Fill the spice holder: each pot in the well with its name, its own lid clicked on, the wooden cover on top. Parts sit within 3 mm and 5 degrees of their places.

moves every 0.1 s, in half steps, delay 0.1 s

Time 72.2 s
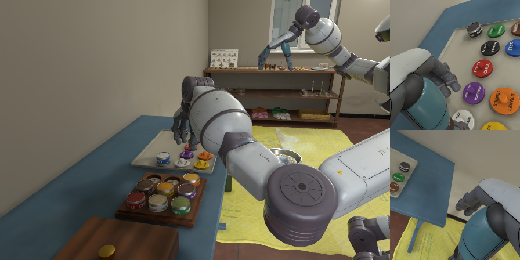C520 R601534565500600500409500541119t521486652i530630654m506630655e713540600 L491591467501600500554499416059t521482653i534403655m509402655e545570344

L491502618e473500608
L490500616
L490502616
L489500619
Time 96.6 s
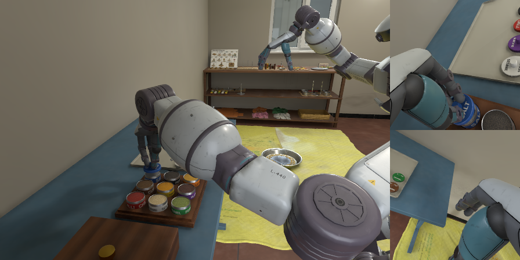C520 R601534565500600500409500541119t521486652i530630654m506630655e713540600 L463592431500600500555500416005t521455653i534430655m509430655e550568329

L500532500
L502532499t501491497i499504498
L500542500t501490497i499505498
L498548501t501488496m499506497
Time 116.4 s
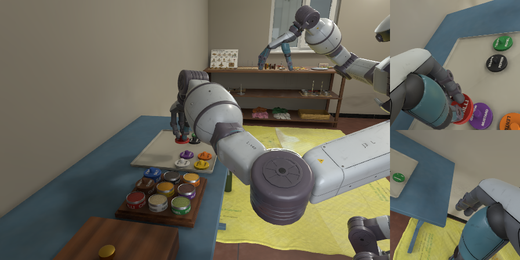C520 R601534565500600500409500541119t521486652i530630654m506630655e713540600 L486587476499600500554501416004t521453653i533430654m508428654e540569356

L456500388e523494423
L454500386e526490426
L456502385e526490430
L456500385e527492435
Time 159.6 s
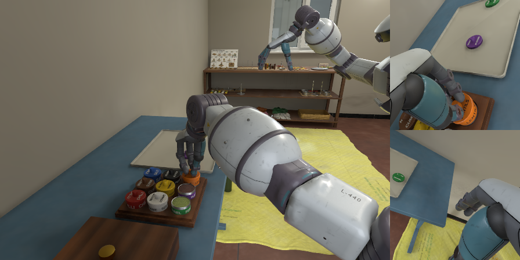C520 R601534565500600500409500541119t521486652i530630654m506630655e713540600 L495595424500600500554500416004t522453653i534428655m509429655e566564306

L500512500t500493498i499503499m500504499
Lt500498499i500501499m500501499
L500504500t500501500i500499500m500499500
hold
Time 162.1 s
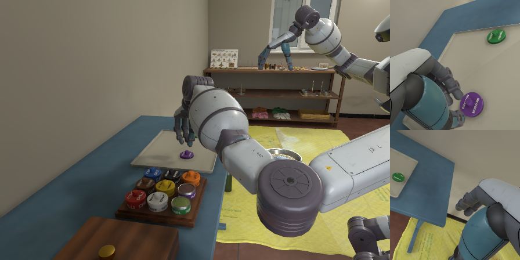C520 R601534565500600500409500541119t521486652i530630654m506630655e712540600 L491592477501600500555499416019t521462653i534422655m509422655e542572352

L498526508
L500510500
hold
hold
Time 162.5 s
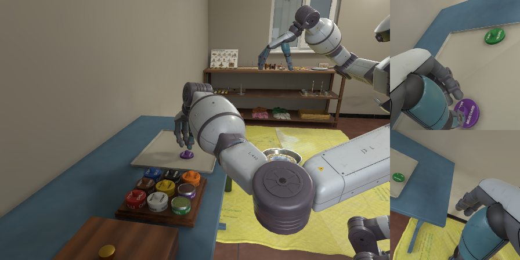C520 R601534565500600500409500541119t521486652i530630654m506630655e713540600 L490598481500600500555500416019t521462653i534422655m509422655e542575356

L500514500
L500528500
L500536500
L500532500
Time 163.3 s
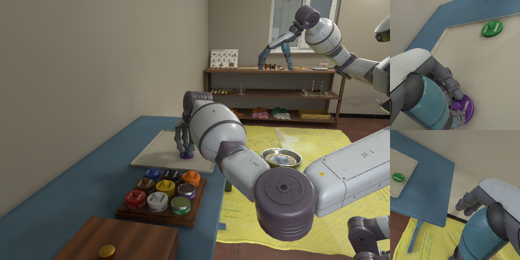C520 R601534565500600500409500541119t521486652i530630654m506630655e713540600 L490605481500600500555500416019t521462653i534422655m509422655e543578355

Lt500495500i500505500m500505500
Li500505500
Lt500495500i500506500m500505500
Lt500496500i500506500m500505500
Lt500501500i500506500m500505500
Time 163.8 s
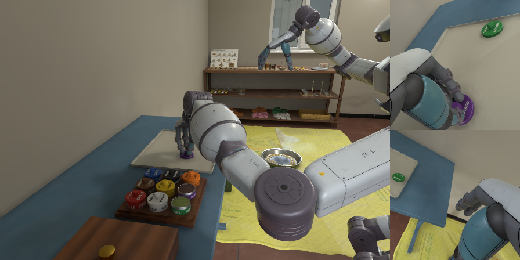C520 R601534565500600500409500541119t521486652i530630654m506630655e713540600 L490604481500600500555500416009t521457653i534428655m509427655e543578355

Lt500497499i500502499m500501499
Lt501491497i499502498m500502498
Lt502485495i499503498m500504497
Lt502485495i499505498m500506497
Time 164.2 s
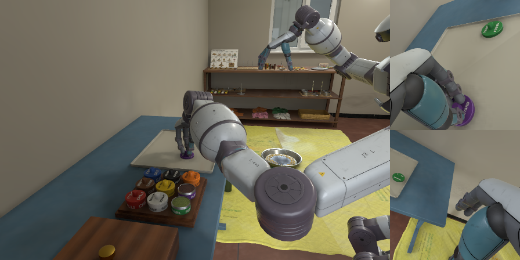C520 R601534565500600500409500541119t521486652i530630654m506630655e713540600 L490604481500600500555500416007t521457653i534431655m509429654e543578355

Lt501487496i499506498
hold
Li498507498
hold
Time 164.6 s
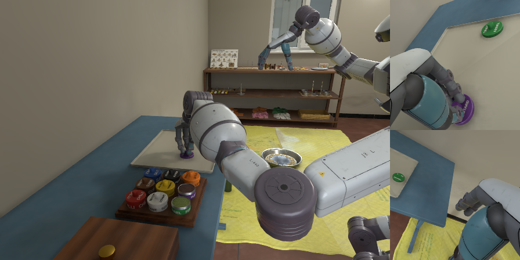C520 R601534565500600500409500541119t521486652i530630654m506630655e713540600 L490604481500600500555500416004t522454652i534430654m509429654e543578355

hold
L500482500
L499462496
L500436481e493470490
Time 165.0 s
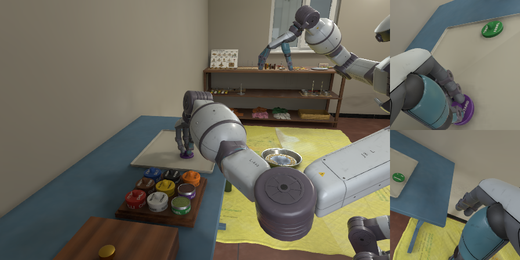C520 R601534565500600500409500541119t521486652i530630654m506630655e713540600 L490604481500600500555500416004t522455652i534430655m509429654e543578355

L501428461e496462472
L501432432e506464446
L502452408e517474427
L499472393e527482410
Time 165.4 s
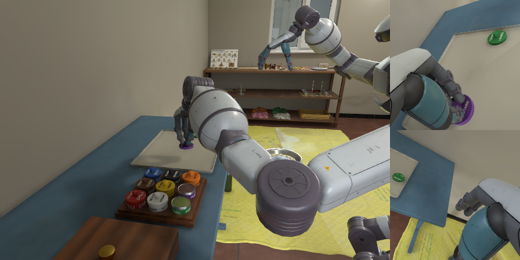C520 R601534565500600500409500541119t521486652i530630654m506630655e713540600 L491590474499600500555501416004t522455652i534430655m509429654e543571350

L500488390e534486406
L502498389
L501498387
L501500387
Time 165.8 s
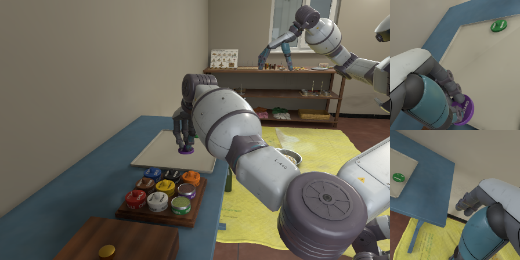C520 R601534565500600500409500541119t521486652i530630654m506630655e713540600 L491587452499600501555501416004t522455652i534430655m509429654e550568331

L501500387
L502502389
L502500389e555468419
L503504398e553466427
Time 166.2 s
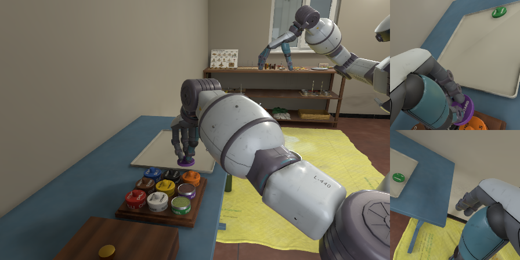C520 R601534565500600500409500541119t521486652i530630654m506630655e713540600 L491587429499600501555501416004t522455652i534430655m509429654e560565313

L500504409
L500510433
L499510455
L500508478
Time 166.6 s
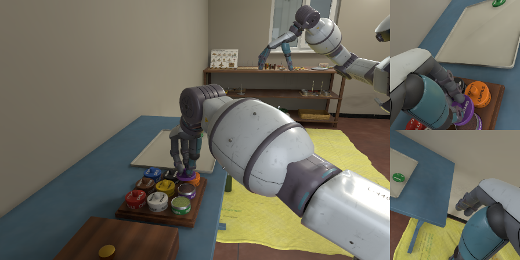C520 R601534565500600500409500541119t521486652i530630654m506630655e713540600 L492587411499600501555501416004t522455652i533430655m509429654e571559299

hold
hold
hold
L499514498
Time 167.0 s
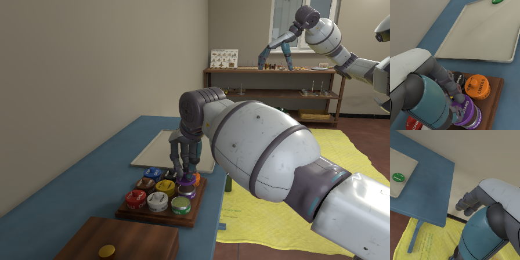C520 R601534565500600500409500541119t521486652i530630654m506630655e713540600 L492588408500600500555500416004t522455652i533430655m509429654e573558297

L499528498
L501534497
L500530500
L500526500
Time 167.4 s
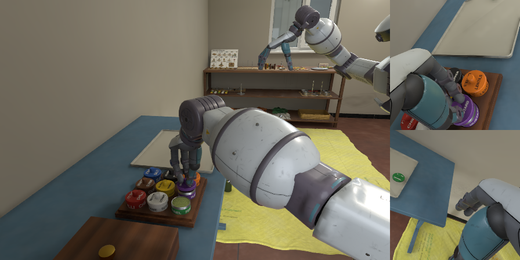C520 R601534565500600500409500541119t521486652i530630654m506630655e713540600 L492593408500600500555500416004t522455652i533430655m509429654e573559297

L501524502
L500526500
L500530500
L500540500
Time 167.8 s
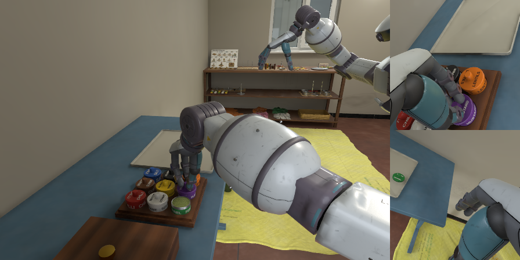C520 R601534565500600500409500541119t521486652i530630654m506630655e713540600 L492596408499600501555501416004t521455653i533431655m509430654e574560297

L499546498
L499548498
L499546498
L497526499
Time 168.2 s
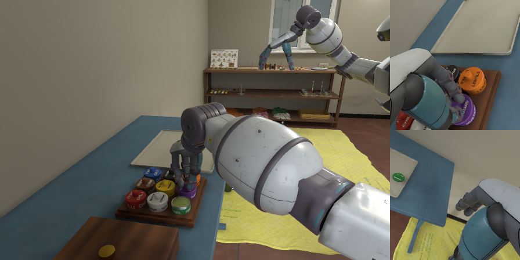C520 R602534565500600500409500541119t521486652i530630654m506630655e713540600 L492597408499600501555502416004t521455652i533431654m509429654e574560297

L497506499
L500494500
L500486500
hold
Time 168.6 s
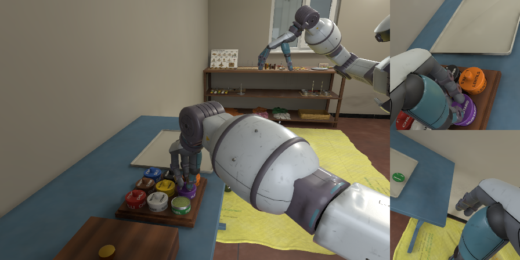C520 R601534565500600500409500541119t521486652i530630654m506630655e713540600 L492596408500600500555500416004t521455652i533430655m509429654e574560297

hold
L500498500
hold
hold
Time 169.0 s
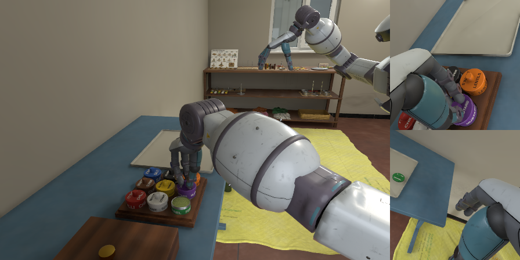C520 R601534565500600500409500541119t521486652i530630654m506630655e713540600 L492595408500600500555500416004t521455652i533430655m509429654e574560297

L500504500
L500510500t501491497i499505498m500504498e502494496
Lt500497499i500502499m500502499
Lt500501500i500499500m500499500
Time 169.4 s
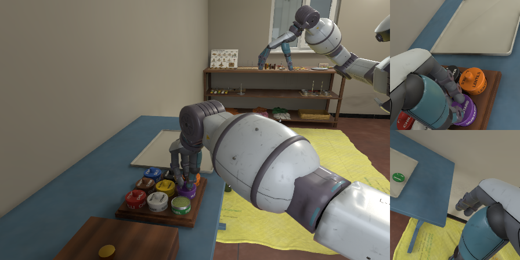C520 R601534565500600500409500541119t521486652i530630654m506630655e713540600 L492596408500600500555500416005t521455653i534430655m509429654e574560297

hold
Lt500501500i500499500m500499500
Li500499500m500499500
Lt500503500i500497500m500497500
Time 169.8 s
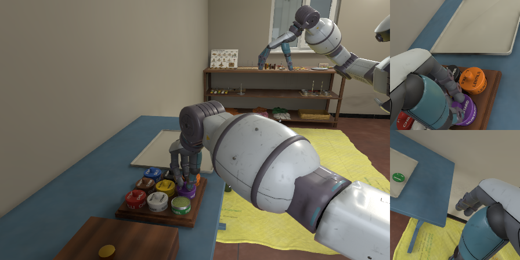C520 R601534565500600500409500541119t521486652i530630654m506630655e713540600 L492596408500600500555500416008t521457653i534429655m509428654e574559297

Li499497500
Lt500501500m500497500
hold
L500498500t500501500i500499500
L501482502t500502500i500497500m500498500
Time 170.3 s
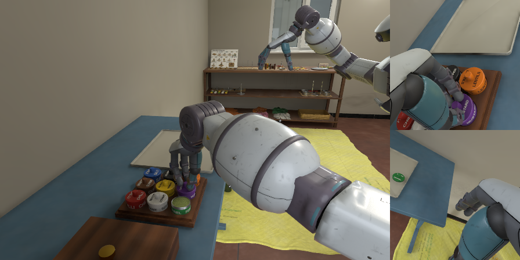C520 R601534565500600500409500541119t521486652i530630654m506630655e713540600 L492596408500600500555500416013t521459653i533425655m509424654e574559297

L501466509t500503500
L504462538
L507470569
L509484597i501500500
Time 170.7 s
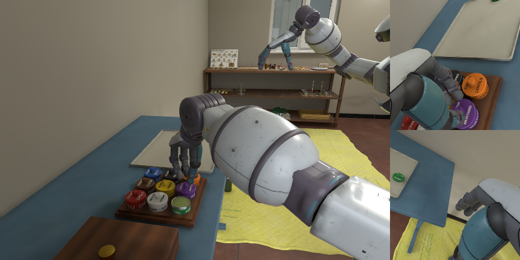C520 R601534565500600500409500541119t521486652i530630654m506630655e713540600 L492591410500600501555501416018t521461653i533423655m509422654e572559299

L508494612
L511500619e439528585
L511500619t500501501e443522588
L511500619e446520590
